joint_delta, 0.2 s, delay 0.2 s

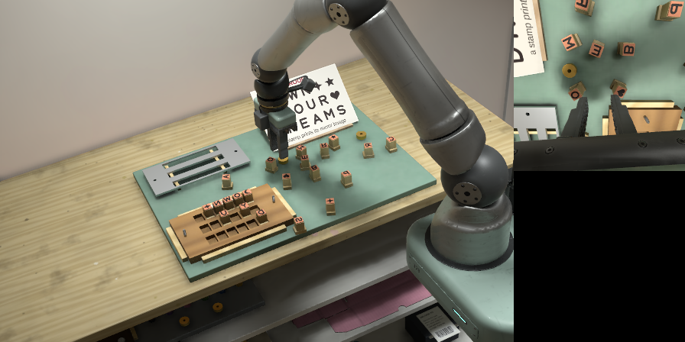R joints 49 29 -21 109 15 44 -85, 235 -443 102, 1 0 -100, -9 100 0, 30. Torso joints 513. Base. Camera 726 836 1107, -25 -75 -61, -91 40 -12

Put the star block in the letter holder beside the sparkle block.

R624506506517499479354500 B500500500
